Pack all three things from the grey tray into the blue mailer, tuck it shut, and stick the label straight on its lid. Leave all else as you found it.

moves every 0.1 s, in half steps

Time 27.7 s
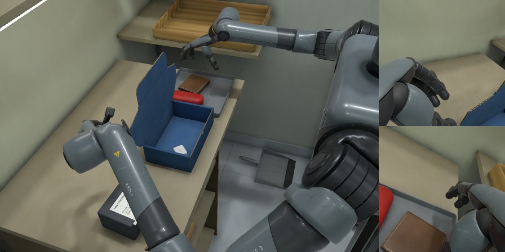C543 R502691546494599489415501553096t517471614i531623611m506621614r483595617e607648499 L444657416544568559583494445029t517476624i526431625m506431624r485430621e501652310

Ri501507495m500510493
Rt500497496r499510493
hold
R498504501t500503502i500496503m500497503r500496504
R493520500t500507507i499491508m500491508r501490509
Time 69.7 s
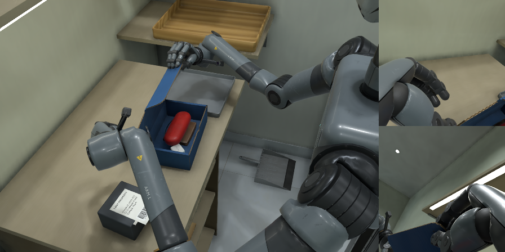C543 R484657491457513411483402494000t519541622i524556625m506550624r488544619e569675475 L448664422539568562588494452029t517476624i526431625m506431624r485430621e501665312

R491526501523498526500
R488526503520498521500
R485528502517500513500i498474486r500496498
R483528503515500505500
R483528503513500502500
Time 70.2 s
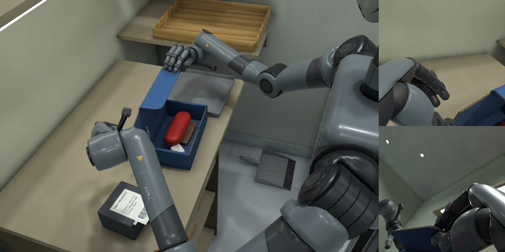C543 R481661492454519413500402479000t517540623i524554624m506552625r487549621e562667480 L448664422539568562588494452029t517476624i526431625m506431624r485430621e501665312

R483528503510500497500i498476487m500487493r501492496
R485528502508500493500
R491524501506498490500i498477488r501489494
R496522500t506538477r501493497
hold
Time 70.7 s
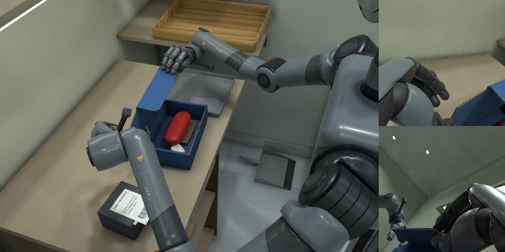C543 R479663492453522415500403475000t517539623i524553624m506553625r487553621e560663482 L448664422539568562588494452029t517476624i526431625m506431624r485430621e501665312

Ri498478488m500485492r500494497
hold
R497520499497496488500t503525489i499486494m500491496r500496498
R499520498491496477500t501504499i500497499m500498500r500499500
R500518496486496469500t500499500i500501500m500499500r500499500
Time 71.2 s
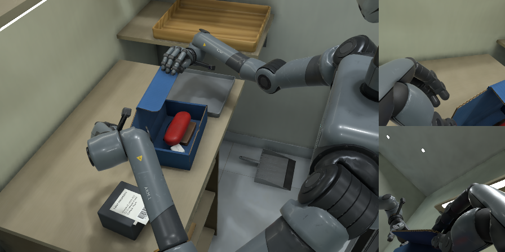C543 R480664493455522413493402479000t516538623i524553624m506556626r487558622e561664481 L448664422539568562587494452029t517476624i526431625m506431624r485430621e501665312

R500508496482496466500t500499500i500502500m500500499r500499500
R497496495479498466500t501499499i500503500m500500499r500497499
R490488494479500466500t501499499i500503500m500501499r500497499
R485484495479500466500t501493500i501508500m500507499r500505499e519522493 L496500498
R483482499479500466500t501488501i501513501m500512499r499509499e519518496
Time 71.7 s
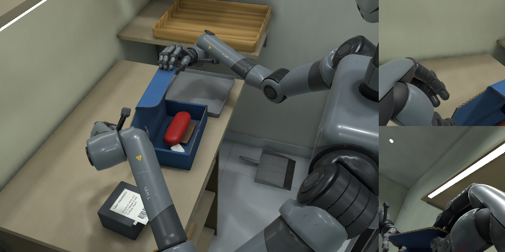C543 R478660492461518410466406496011t517533623i525559624m506561625r486562622e566671478 L448664422539568562587494452029t517476624i526431625m506431624r485430621e501665312

R486484508481502465500i501512500m500514498r499509498e520516498
R498486520483504464500t500494500i501509500m500508499r499507499e524512505 L501500502
R509488530486504464500i500505500m500502500r500503500e529506513
R514490536493504465500i500501500m500498501
R514492538500504465500i500499500r500499500
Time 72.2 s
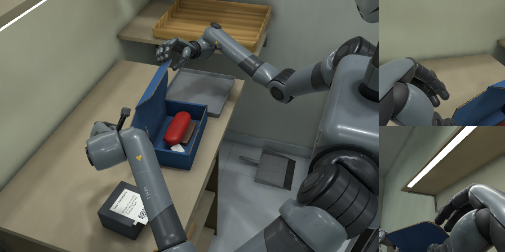C543 R479656499465520409437423507029t517525623i526571625m506570625r485570621e572673481 L448664422539568562588494452029t517476624i526431625m506431624r485430621e501665312

R512492539506504464500i500498500r500499500
R510494540511504463500
R507496543513504464500
R504498542513504464500
R499502540513502464500
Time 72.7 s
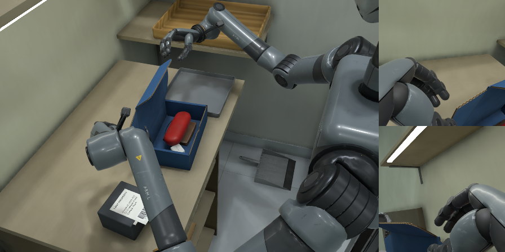C543 R481656510472540413415448503028t517525623i526569625m506569625r485569621e576666490 L448664423539568562587494452029t517476624i526431625m506431624r485430621e501665312

R495504538513502464500
R489506537513504464500
R488508535513504464500
R488510535513504464500
R487514533513504464500
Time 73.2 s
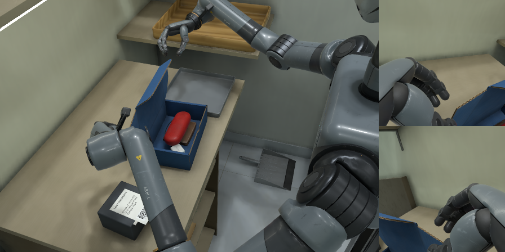C543 R479659520486557419402478501028t517525623i526569625m506569625r485569621e571651497 L448664423539568562588494452029t517476624i526431625m506431624r485430621e501665312

R484518528513504464500
R482524520513502464500
R479530512515504463500
R481528504514504468500
R489516502509502483500
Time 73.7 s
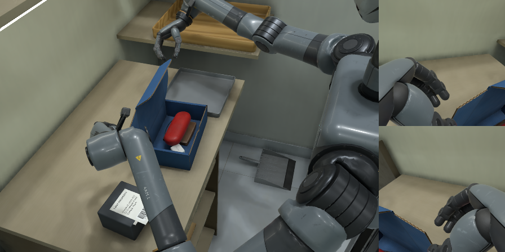C543 R475666524503568426400509504028t517525623i526569625m506569625r485569621e558635495 L448664422539568562588494452029t517476624i526431625m506431624r485430621e501665312

hold
hold
R498512480500498504500 L509518518
R494526459500498507500 L513538534
R492536451500500507500 L515548545
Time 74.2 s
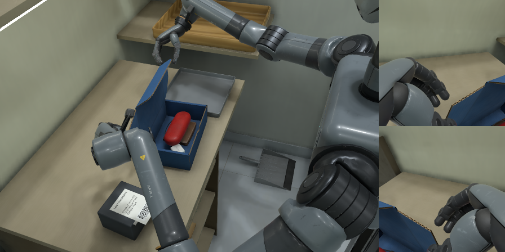C543 R474670519502569427400506503028t517525623i526569625m506569625r485569621e561642495 L449669427539568562587494452029t517476624i526431625m506431624r485430621e501667314

R489538455 L513546546
R489536462 L511538538
R493528472 L507530528501498502500
R496516481 L506518518
hold
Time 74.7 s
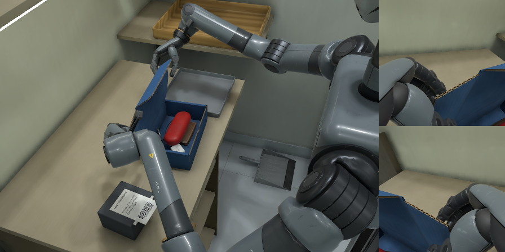C543 R472677511501568427400505503028t517525623i526569625m506569625r485569621e566653493 L452677435538568563588495452029t517476624i526431625m506431624r485430621e503671320

hold
Rt500499500m500499500 Lt500499500i500501500r500501500
Rt500504500i500495500m500495500r500495500 Lt500494500i499506500m500505500r500505500
hold
Ri500495500m500495500r500495500 Lt500495500i499506500m500505500r500505500
Rt500503500i500495500m500494500r500495500 L500500500t500495500i499506500m500505500r500505500
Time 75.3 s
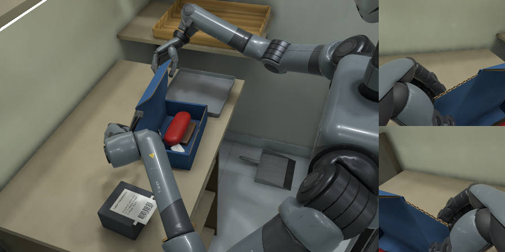C543 R472677511501568427400505503020t517528623i525564625m506565625r486565621e566653493 L452677435538568563588495452018t517470624i525436625m506436625r486435621e503671320

R500500500t500503500i500495500m500495500r500495500 Lt500496500i499506500m500505500r500505500
Ri500495500m500494500r500495500 Lt500495500i499506500m500505500r500506500
Rt500503501i500495500m500494500r500495500 Lt500495500i499507500m500505500r500506500
Rt500503500i500495500m500494500r500495500 Lt500495500i500501499m500505500r501506500
Rt500504500i499495500m500494500r500495500 Lt500495500i500500499m500505500r501506500
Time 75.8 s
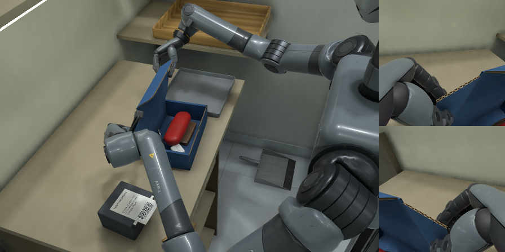C543 R472677511501568427400505503008t517532624i524557625m506556625r487557621e566653493 L452677435538568563588495452004t517464624i524444625m506443625r487444621e503671320

Rt500506500i499494500m500495500r500495500 Lm500505500r500505500
Rr500496500 Lt500497499i500505499m500500499r500505500
Rt500505500i500498499 Lt501492497i499508498m500501498
Rt500504498i500497498m500498498r500495500 Lt501487495i499510498m500502498
Rt501509497i500494498m500496498 Lr500503498
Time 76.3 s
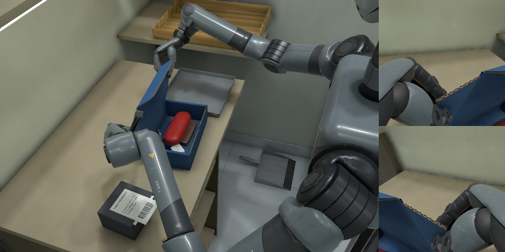C543 R472677511501568427400505503001t517536624i524554625m506552625r487551621e566653493 L452677435538568563588495452000t517462624i524445625m506446624r487449622e503671320

Rt501513495i499491497m500495497 Lr500504498
Lm500502499
Rt501514496m500495498r500497499 Lr500502499
Ri499492497
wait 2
Le494492494
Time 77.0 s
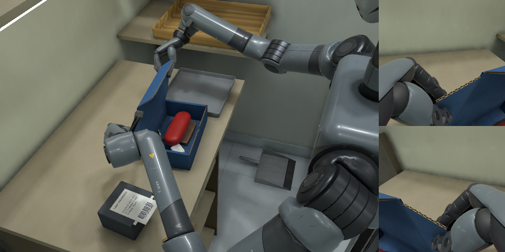C543 R472677511501568427400505503000t517536624i524552625m506551625r487548621e566653493 L452677435538568563588495453000t517462624i524446625m506446624r487449621e503671320

Le480470479
Le468446466
Le462432464
Le464430468
L499500498e469428475
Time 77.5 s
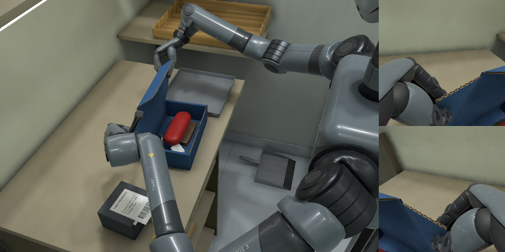C543 R472677511501568427400505503000t517536624i524552625m506551625r487548621e566653493 L452677435538568563588495452000t517462624i524446625m506446624r487449621e495657312

Le472428480
Le475428485
Le478430490
Li499509496e483436494
R506502499499512498500 L504500495499490498500e495470491
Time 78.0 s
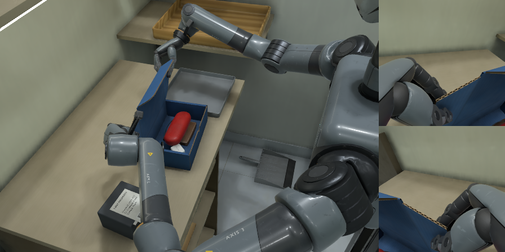C543 R472677511501568427400505503000t517536624i524552625m506551625r487548621e566653493 L452677436538568563588495452000t517462624i524446625m506446624r487449621e489639309

R512502497498526497500 L512500493498476497500
R518502494497534495500 L519500493496468498500
R519502493498536497500e570546500 L521500497497464499500
R518502491501536497500e571540497 L521502499499464498500
R517502490498536497500e566536493 L520502502501464497500
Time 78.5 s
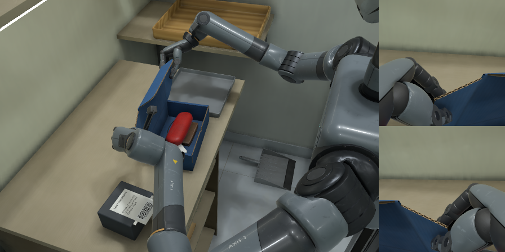C543 R475677510482568429405507531000t517536624i524552625m506551625r487549622e582665493 L455677434521568570597492479000t516462623i524447624m506446624r487448622e493647307

R516504488498536497500 L521502504501464497500
R515504486499534498500t503514495i500494498r500495498 L520502507501464497500
R513504483497534499500 L522502510501466497500t503487496i499507498
R510504482496536498500 L522502513501466497500e503532540
R509504480496536498500 L523502514502464499500e502530546
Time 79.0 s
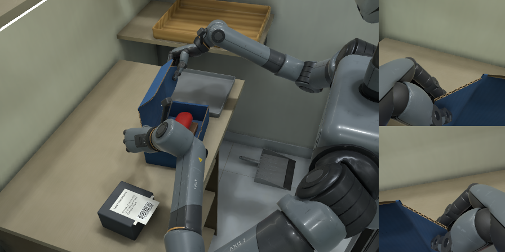C543 R478677508461568438421509560000t517536624i524552625m506551625r487549622e596672489 L459677435498568573599491511000t517462623i524446625m506446624r487448621e495657313

R510504478497536499500 L521502515502464499500
R509506476497534499500 L522504517502466499500
R509506476497534499500 L523504519500466500500
R508508474497534499500i499492496m500496498r500498499 L523506519500466500500i499509496
R506508475497534502500 L521506520503466501500
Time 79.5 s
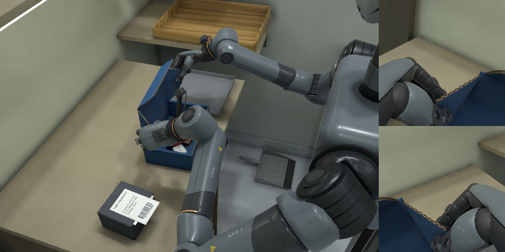C543 R481677504442567453444510583000t517537624i524553625m506551625r487548621e603680482 L463677437474567570590491543000t517461624i524445625m506446623r487450621e496665327

R505510474497534502500 L521508520503466501500e510520568
R504510472497534502500 L521508523503466501500e518524573
R504510472497534502500 L519508524503466501500e525526573
R502512473495534503500 L519510524504466500500e527520572
R500512472495534503500 L517510525504466500500e525512569
